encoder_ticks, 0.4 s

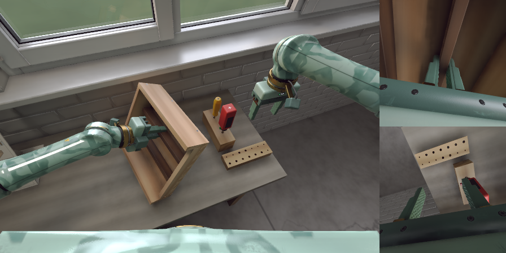R joints 68 44 -70 97 111 -115 72, 472 -239 262, -1 0 -100, -26 96 0, 70. L joints 33 48 -63 108 62 -27 89, 448 100 187, 47 -70 -54, 30 -44 84, 14. Torso joints 436. Base. Head 0 55. Camera 110 1 702, 57 0 -82, 0 -100 0
2819,2551,1250,3155,3311,738,2871,70,2422,2599,1330,3271,2752,1743,3062,14,436,0,0,2048,2048,2674

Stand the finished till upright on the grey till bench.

2817,2553,1250,3158,3309,739,2871,70,2570,2495,1241,3188,2874,1488,3094,0,437,0,0,2048,2047,2674
